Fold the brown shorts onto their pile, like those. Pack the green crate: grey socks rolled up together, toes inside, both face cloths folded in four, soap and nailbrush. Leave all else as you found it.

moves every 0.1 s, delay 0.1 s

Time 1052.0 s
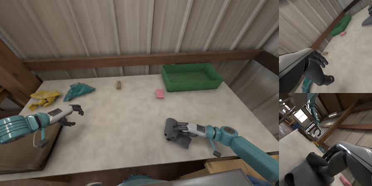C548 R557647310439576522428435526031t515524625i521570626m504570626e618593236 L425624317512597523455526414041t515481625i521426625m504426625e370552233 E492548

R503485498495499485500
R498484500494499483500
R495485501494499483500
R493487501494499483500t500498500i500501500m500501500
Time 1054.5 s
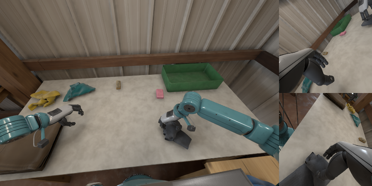C548 R546643313534593488412536530053t515513625i521581626m504581626e610588275 L425624317512597523455526414041t515481625i521426625m504426625e370552233 E492548

R497516502499502495500
R498515501499501496500
R500514500
R502512500
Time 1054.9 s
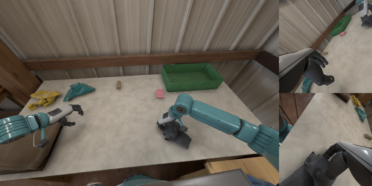C548 R545650313540590485415543531053t515513625i521581626m504581626e606591276 L425624317512597523455526414041t515481625i521426625m504426625e370552233 E492548

R502509499
R501506499t500502500i500498500m500498500
Rt501509499i499494499m500497499
R501502499t501520497i499488498m500494499
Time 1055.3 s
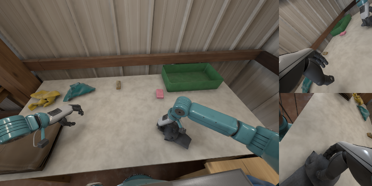C548 R545653313540591486415542531051t515513625i521580626m504579625e606591275 L425624317512597523455526414041t515481625i521426625m504426625e370552233 E492548

R502502499t502532492i499480496m500490498
R502502499t503533489i500478494m500487497
Rt502521493i500484496m500488498
R501501500t501508498i500492499m500493500
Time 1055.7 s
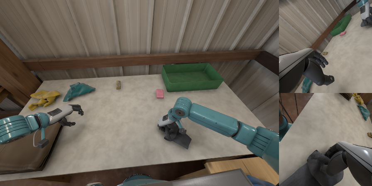C548 R546653313540591486415542531011t517540620i521563622m504568623e606591275 L425624317512597523455526414041t515481625i521426625m504426625e370552233 E492548

R501501500t500502500i500495500m500497501
R502501499t499500501i500497500m500499501
R502501499t499498501i500499500
Rt498492503i500505501m500500501
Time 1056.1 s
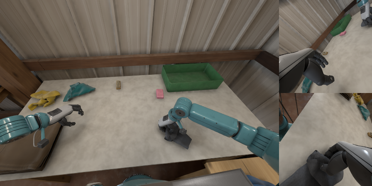C548 R546654313540591486415542531012t517536622i521563624m504565624e607591275 L425624317512597523455526414041t515481625i521426625m504426625e370552233 E492548

R501501500t498491503i500503502
R502501500t499496502i500501501m500499501
Rt500501500i500496500m500497500
R502500499t501514496i500492498m500496499
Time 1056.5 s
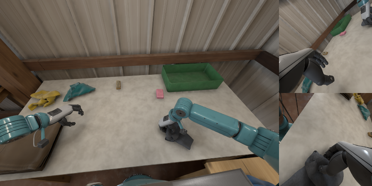C548 R547654313540590486415543531021t515529625i521566625m504565625e607591274 L425624317512597523455526414041t515481625i521426625m504426625e370552233 E492548

Rt503527490i499484495m500492497
Rt504535483i499479491m501489495
R500500500t504531485m501490496
R501500500
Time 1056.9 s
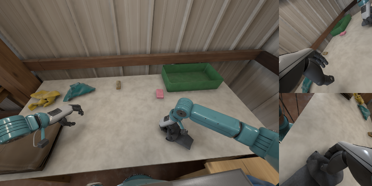C548 R547654313540590486415543531007t516538623i521559624m505560624e607591274 L425624317512597523455526414041t515481625i521426625m504426625e370552233 E492548

R502500500t504531485i499482492m500490496
R503499499i499481492
Rt504531484m500489496
Rt504532484i500480492
